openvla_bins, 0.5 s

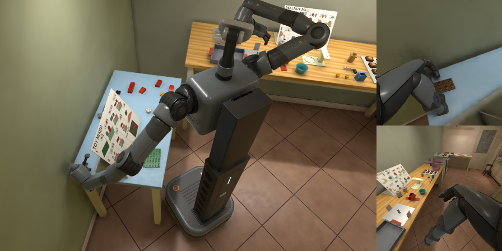R 370 -492 1412, 3 10 99, 98 18 -5, 96, tips 17 -13 122, 29 106 123, 6 107 125, -18 107 121. L -591 238 1435, 13 18 98, 98 9 -15, 28, tips 17 -16 108, 27 -77 109, 6 -43 75, -13 -40 67. Base. Camera 1328, 7 -61 -79

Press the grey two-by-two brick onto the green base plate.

128 128 128 128 128 128 255 128 128 128 128 128 128 128 128 128 128 128 128 126 128 140 120 105 118 47 128 123 128 128 136 128 128 128 128 128 128 128 128 128 128
